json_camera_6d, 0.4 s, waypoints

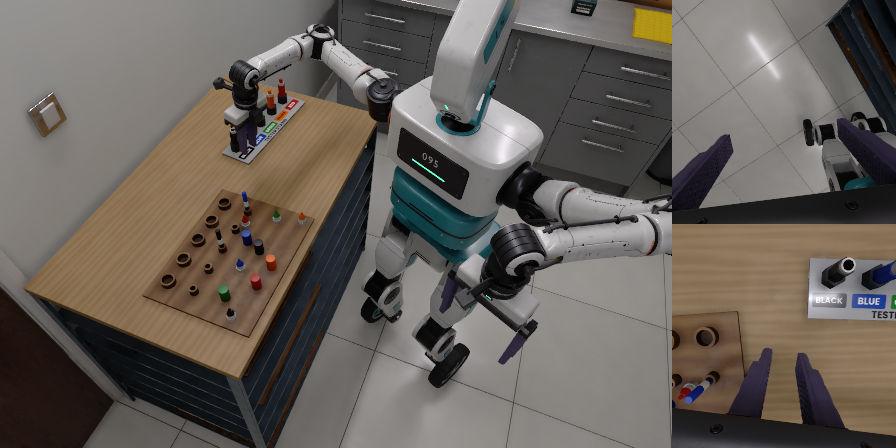R -266 -237 1452, -11 58 81, 56 -64 53, 29. L 260 199 899, -1 63 78, -67 -58 46, 128. Base. Camera 1129, 1 -63 -78
{"right": {"position": [-0.266, -0.237, 1.452], "rotation": [-0.818, -0.514, 0.256, 0.564, -0.636, 0.527], "gripper": 0.029}, "left": {"position": [0.260, 0.199, 0.899], "rotation": [-0.741, 0.516, -0.431, -0.672, -0.581, 0.459], "gripper": 0.128}, "base": [0.000, 0.000, 0.000]}

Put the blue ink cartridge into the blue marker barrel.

{"right": {"position": [-0.265, -0.124, 1.368], "rotation": [-0.825, -0.505, 0.256, 0.557, -0.644, 0.525], "gripper": 0.029}, "left": {"position": [0.260, 0.199, 0.899], "rotation": [-0.741, 0.516, -0.431, -0.672, -0.582, 0.458], "gripper": 0.128}, "base": [0.000, 0.000, 0.000]}
